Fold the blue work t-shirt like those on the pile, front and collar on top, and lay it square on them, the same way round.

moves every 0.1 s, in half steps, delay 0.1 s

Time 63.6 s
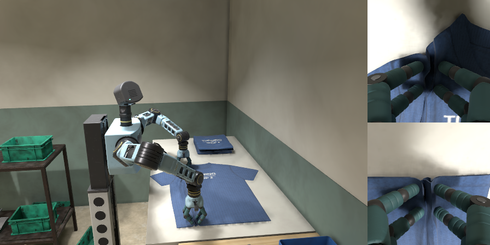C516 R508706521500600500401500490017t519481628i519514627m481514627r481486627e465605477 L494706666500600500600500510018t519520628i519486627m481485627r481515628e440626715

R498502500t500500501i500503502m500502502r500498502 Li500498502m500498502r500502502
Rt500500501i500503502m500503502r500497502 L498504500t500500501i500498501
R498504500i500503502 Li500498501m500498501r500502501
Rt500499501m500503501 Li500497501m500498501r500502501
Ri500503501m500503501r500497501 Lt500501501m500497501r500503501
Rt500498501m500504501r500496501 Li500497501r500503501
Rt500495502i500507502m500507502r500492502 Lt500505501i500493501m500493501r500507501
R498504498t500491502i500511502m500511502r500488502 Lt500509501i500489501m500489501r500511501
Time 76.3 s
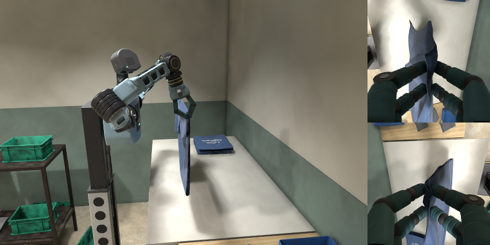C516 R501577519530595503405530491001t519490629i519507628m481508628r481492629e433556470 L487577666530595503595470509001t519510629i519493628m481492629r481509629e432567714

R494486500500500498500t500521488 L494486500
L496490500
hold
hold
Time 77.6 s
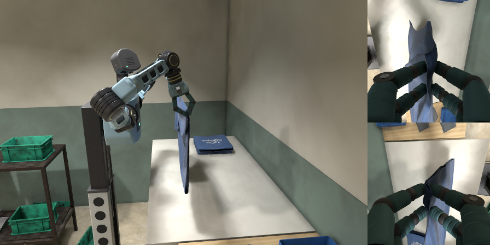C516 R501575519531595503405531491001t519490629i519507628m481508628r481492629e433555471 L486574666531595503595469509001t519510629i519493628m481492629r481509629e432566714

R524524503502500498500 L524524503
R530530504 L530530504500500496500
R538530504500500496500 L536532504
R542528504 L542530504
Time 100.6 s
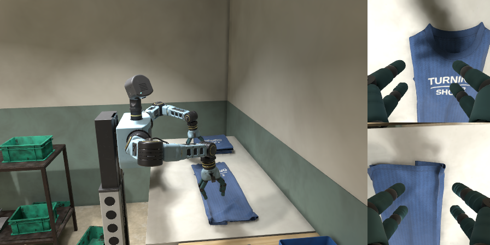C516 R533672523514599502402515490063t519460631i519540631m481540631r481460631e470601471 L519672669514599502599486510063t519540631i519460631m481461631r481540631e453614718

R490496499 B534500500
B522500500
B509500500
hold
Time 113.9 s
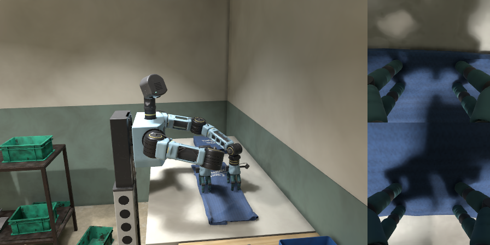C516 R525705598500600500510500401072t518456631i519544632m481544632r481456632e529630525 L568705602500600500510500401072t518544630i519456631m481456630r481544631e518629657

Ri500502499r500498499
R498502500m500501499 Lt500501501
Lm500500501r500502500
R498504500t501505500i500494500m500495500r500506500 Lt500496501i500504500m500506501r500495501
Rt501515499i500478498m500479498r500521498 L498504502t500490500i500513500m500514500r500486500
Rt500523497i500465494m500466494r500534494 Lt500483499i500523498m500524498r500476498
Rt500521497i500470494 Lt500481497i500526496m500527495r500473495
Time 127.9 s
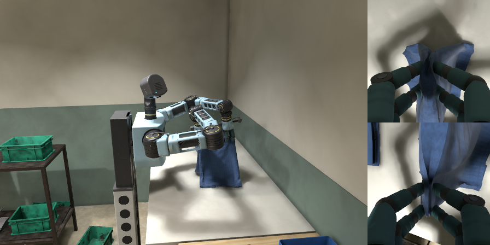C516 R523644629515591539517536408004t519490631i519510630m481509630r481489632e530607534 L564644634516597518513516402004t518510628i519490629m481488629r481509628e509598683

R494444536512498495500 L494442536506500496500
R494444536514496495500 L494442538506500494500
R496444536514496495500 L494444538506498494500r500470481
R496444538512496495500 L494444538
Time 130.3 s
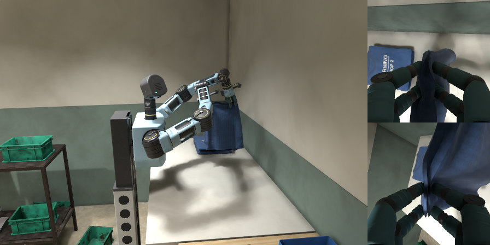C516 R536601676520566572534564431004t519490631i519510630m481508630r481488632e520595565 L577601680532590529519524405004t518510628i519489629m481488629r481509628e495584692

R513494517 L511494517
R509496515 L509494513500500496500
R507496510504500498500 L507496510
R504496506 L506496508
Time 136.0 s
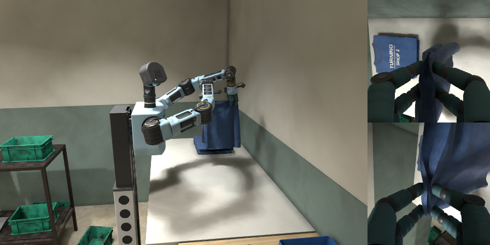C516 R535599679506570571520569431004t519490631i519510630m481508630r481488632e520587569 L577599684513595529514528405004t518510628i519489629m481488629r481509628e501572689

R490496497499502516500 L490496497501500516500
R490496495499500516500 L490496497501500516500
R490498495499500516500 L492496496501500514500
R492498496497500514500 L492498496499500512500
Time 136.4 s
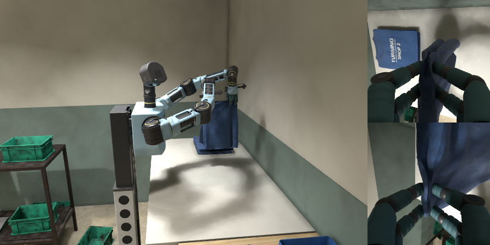C516 R534599680499571570513570430004t519490631i519510630m481508630r481488632e519587571 L576599684504595529512529405004t518510628i519489629m481488629r481508628e503572685

R494498496497500510500 L492498496499500510500e509494478
R496498496500500506500 Le505490482
R494498498500500504500
R496498496
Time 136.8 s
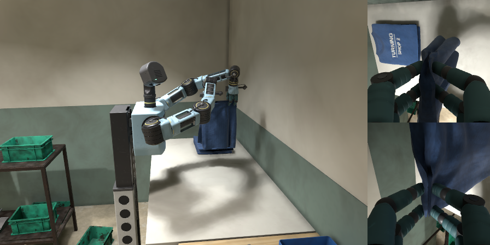C516 R533599679493572569508569429004t519490631i519510630m481508630r481489632e518587572 L575599684497596529510529405004t518510628i519489629m481488629r481508628e505571682

hold
hold
hold
hold
hold
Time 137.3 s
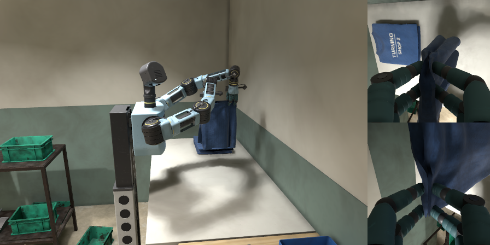C516 R533599679493572569507569428004t519490631i519510630m481508630r481489632e518587572 L575599684497596529510529405004t518510628i519489629m481488629r481508628e504570681

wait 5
B500504500
B500509500
B501516500
B501522500
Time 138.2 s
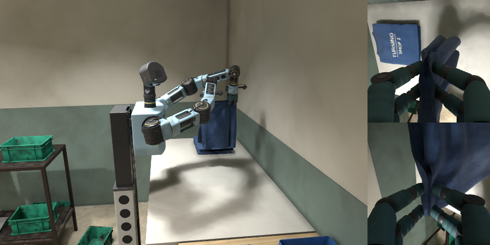C516 R533599680493572569507570429004t519490631i519510630m481508630r481489632e518587574 L575599684497596529510530405004t518510628i519489629m481488629r481508628e504570683

B501527500
B501532500
B502537500
B502542500
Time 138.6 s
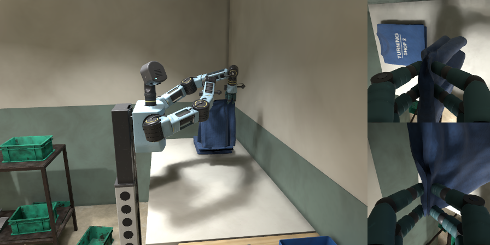C516 R532599692493572569507569428004t519490631i519510630m481508630r481489632e517587585 L574599696497596529510529405004t518510628i519489629m481488629r481508628e504570694

B502547500
B502551500
B502554500
B502557500
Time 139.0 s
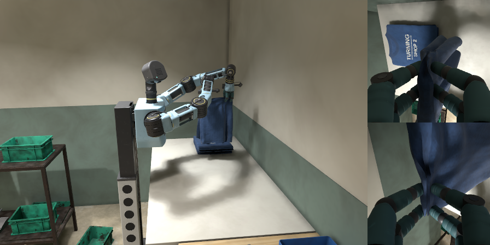C516 R531599711493572569507569428004t519490631i519510630m481508630r481489632e516587604 L573599715497596529510529405004t518510628i519489629m481488629r481508628e503570713

B503559500
B503561500
B503562500
B502563500
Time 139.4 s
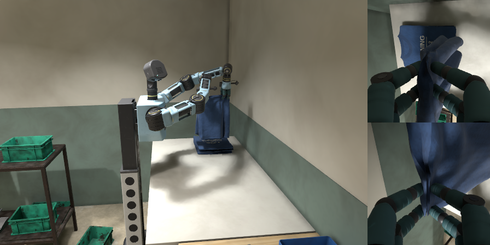C516 R530599733493572569507569428004t519490631i519510630m481508630r481489632e515587629 L572599737497596529510529405004t518510628i519489629m481488629r481508628e501570738

B502564500
B503564500
B503562500
B503560500
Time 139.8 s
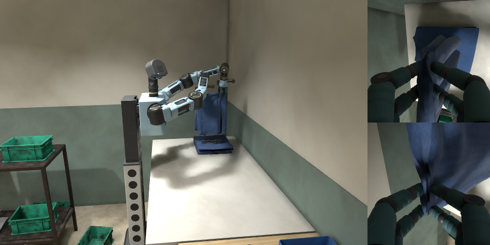C516 R528599760493572569507569428004t519490631i519510630m481508630r481489632e513587656 L570599764497596529510529405004t518510628i519489629m481488629r481508628e500570765

B502559500
B502557500
B502553500
B502549500
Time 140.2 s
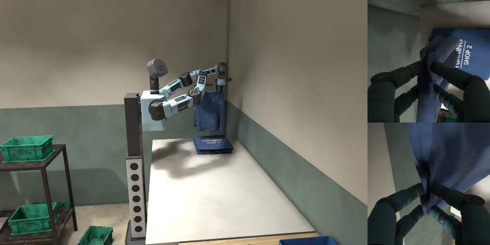C516 R527599788493572569507569428004t519490631i519510630m481508630r481489632e512588681 L569599793497596529510529405004t518510628i519489629m481488629r481508628e498570790

B502545500
B502541499
B502536500
B501531500
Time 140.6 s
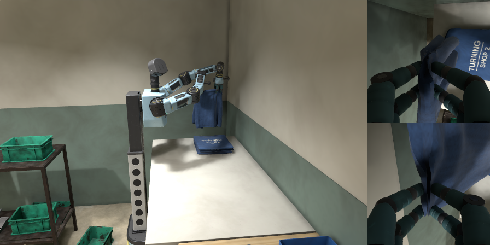C516 R526599808493572569507569428004t519490631i519510630m481508630r481489632e511588700 L568599812497596529510529405004t518510628i519489629m481488629r481508628e497570810

B501526500
B501520500
B501514500
B500508500
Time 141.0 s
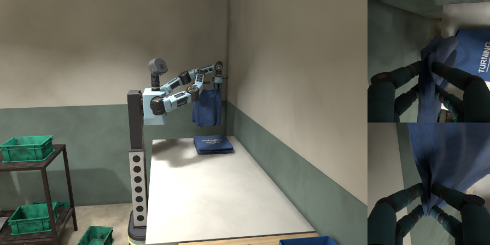C516 R525599820493572569507569428004t519490631i519510630m481508630r481489632e511588712 L567599824497596529510529405004t518510628i519489629m481488629r481508628e497570821

hold
hold
hold
hold
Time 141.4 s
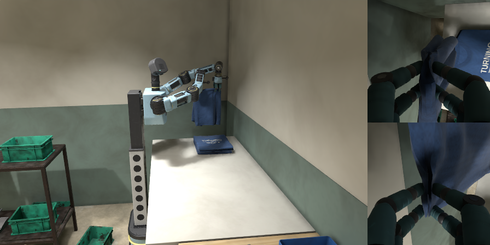C516 R525599821493572569507569428004t519490631i519510630m481508630r481489632e511588714 L567599825497596529510529405004t518510628i519489629m481488629r481508628e497570823

hold
hold
hold
hold
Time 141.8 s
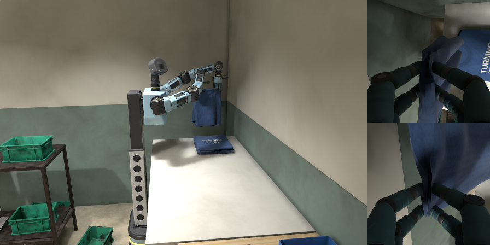C516 R525599822493572569507569428004t519490631i519510630m481508630r481489632e510587714 L567599826497596529510529405004t518510628i519489629m481488629r481508628e497570823

L496498496
hold
hold
hold
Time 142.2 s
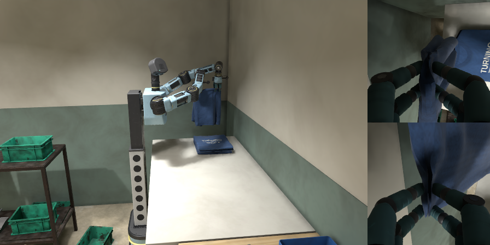C516 R525599821493572569507569428004t519490631i519510630m481508630r481489632e510587714 L567599826497596529510529405004t518510628i519489629m481488629r481508628e497570823

hold
hold
hold
hold
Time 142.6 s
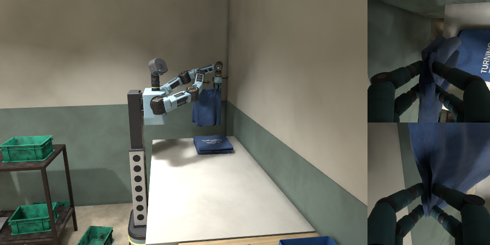C516 R525599821493572569507569428004t519490631i519510630m481508630r481489632e510587714 L567599826497596529510529405004t518510628i519489629m481488629r481508628e497570823

hold
hold
hold
hold
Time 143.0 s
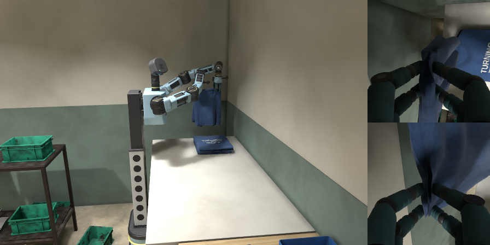C516 R525599821493572569507569428004t519490631i519510630m481508630r481489632e510587714 L567599826497596529510529405004t518510628i519489629m481488629r481508628e497570823

hold
hold
hold
hold
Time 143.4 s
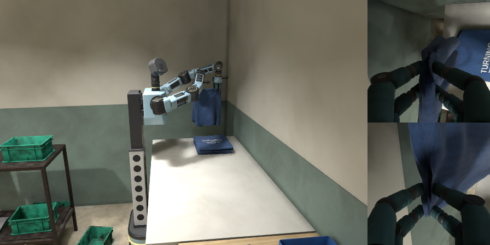C516 R525599821493572569507569428004t519490631i519510630m481508630r481489632e510587714 L567599826497596529510529405004t518510628i519489629m481488629r481508628e497570823

hold
hold
hold
R496500496
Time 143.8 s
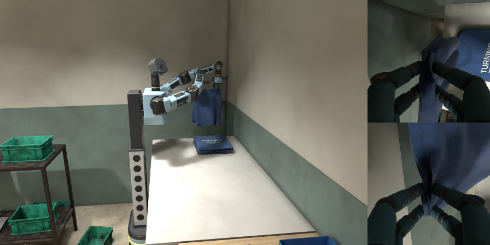C516 R525599821493572569507569428004t519490631i519510630m481508630r481489632e510587714 L567599826497596529510529405004t518510628i519489629m481488629r481508628e497570823

R496508496e498510504 L496508496e504512496
R498524496e498526504 L496524496e504528496
R498542498e500544502 L496544498e502544498
R498558498e502554500 L496556498e502554500
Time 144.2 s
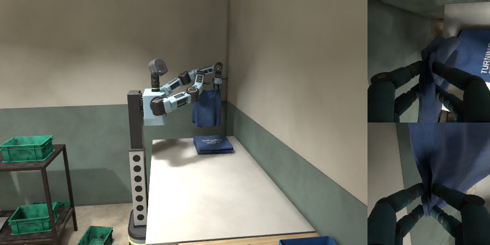C516 R525602821493572569507569428004t519490631i519510630m481508630r481489632e510589714 L567602826497596529510529405004t518510628i519489629m481488629r481508628e497572824

R496560498e502558500 L496558498e502556500
R496554496e500556500 L496554496e502556498
R496548496e498552502 L496548496e504554496
R496540496e496546504 L496540496e505550490
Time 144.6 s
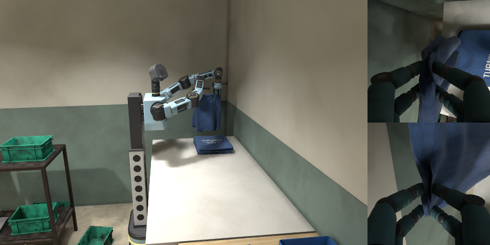C516 R525612822493572569507569428004t519490631i519510630m481508630r481489632e511599714 L567612826497596529510529405004t518510628i519489629m481488629r481508628e496581824

R498524496e494532506 L496524498e505538488
hold
hold
hold
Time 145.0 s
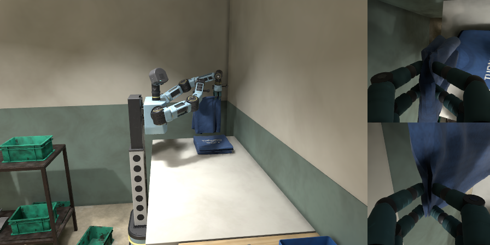C516 R525616821493572569507569428004t519490631i519510630m481508630r481489632e510605714 L567617826497596529510529405004t518510628i519489629m481488629r481508628e497588824

hold
hold
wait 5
R496502498 L496500498
R494504498500498500500 L496504500500498500500
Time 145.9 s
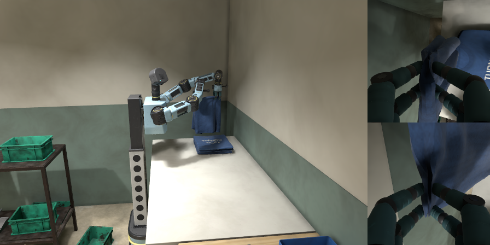C516 R525617821493572569507569428004t519490631i519510630m481508630r481489632e510605714 L567617826497596529510529405004t518510628i519489629m481488629r481508628e497588824

R492508498 L494508500
R490510497 L494512500
R488514497 L494514500
R488516497 L494516500
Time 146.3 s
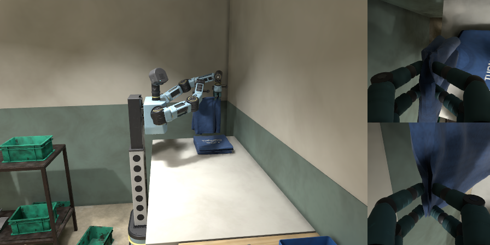C516 R524618822492572569508569428004t519490631i519510630m481508630r481489632e510606714 L567618826497596529510529405004t518510628i519489629m481488629r481508628e496588825

R490518495 L494518498
R492518494 L494518496
R495516488 L497516490
R495514480 L499514480
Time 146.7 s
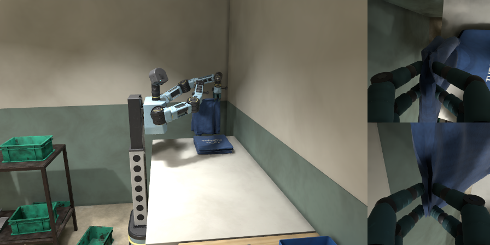C516 R523621822492572569508569428004t519490631i519510630m481508630r481489632e512607713 L566621826497596529510529405004t518510628i519489629m481488629r481508628e496589827

R498512468500500500500 L500512466
R500512458498500500500 L502510456
R503510450496500500500 L503508450
R503510448 L503508446
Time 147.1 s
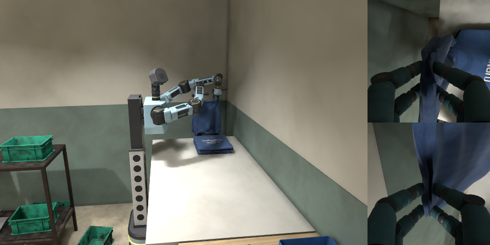C516 R523624817493572569508569428004t519490631i519510630m481508630r481489632e515610708 L567624822497596529510529405004t518510628i519489629m481488629r481508628e496590826

R503512448496500500500 L503510448
R503512450 L503512452
R503514454496500500500 L502514456
R502514456 L500514458
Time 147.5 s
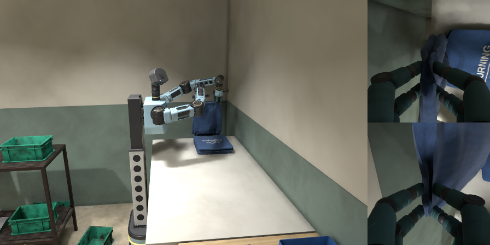C516 R524626809493574567508567427004t519490631i519510630m481508630r481489632e518611700 L568626813497596529510529405004t518510628i519489629m481488629r481508628e499591823

R500516458496500502500m500464474 L500516458
R500516460 L500516458502500500500
R502516460 L502516458
R502518460498500500500 L502518458
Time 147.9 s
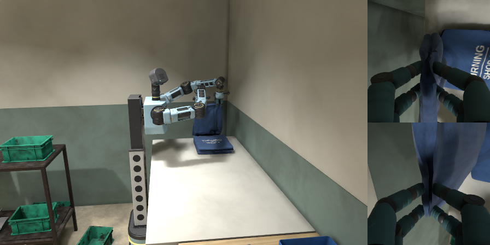C516 R525629802493575566508566425004t519490631i519510630m481508630r481489632e520613694 L568629806497596529511530405004t518510628i519489629m481488629r481508628e500592820

R502518460496500500500 L502518460502500502500
R500520460 L500520462
R502520462 L500520462502500500500
R502522462498500500500 L500520462
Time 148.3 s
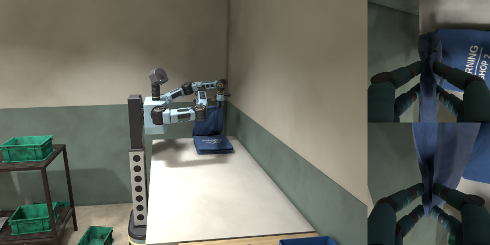C516 R525632795493576564508565424004t519490631i519510630m481508630r481489632e522616687 L569633800496595531510531405004t518510628i519489629m481488629r481508628e503593816

R502524464 L502522464
R500524464496498500500 L502522466
R502524466496500498500 L502524466502500498500
R502524466 L500524466
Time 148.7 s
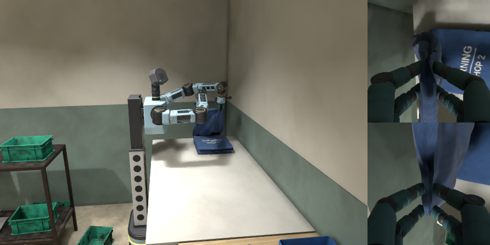C516 R526636789493577564508564424004t519490631i519510630m481508630r481489632e523618681 L570636794497595531510531406004t518509628i519489629m481488629r481508628e504595812

R500526468498500498500t500527484 L500526468
R500526470498500498500 L500526470502500498500
R500524472498500498500 L500524472
R499522476498500498500 L499522476
